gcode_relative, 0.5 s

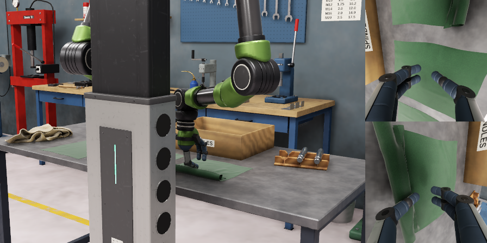R 231 5 44, 57 0 -82, 82 0 57, 23, tips 0 -22 146, 12 18 146, -12 18 146. L 235 233 87, 34 0 -94, -94 0 -34, 20, tips 0 19 146, 12 -19 147, -12 -18 146. Base. Camera -1058 -889 458, 79 59 -17, 60 -80 0

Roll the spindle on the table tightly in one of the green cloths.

T1 G91 G1 X1.2 Y0.0 Z-0.3 A0.0 B0.0 C0.0 S20.2
T1 M100 (thumb) 0.0 3.3 -0.7
T2 G91 G1 X0.0 Y0.0 Z0.0 A0.0 B0.0 C0.0 S20.2
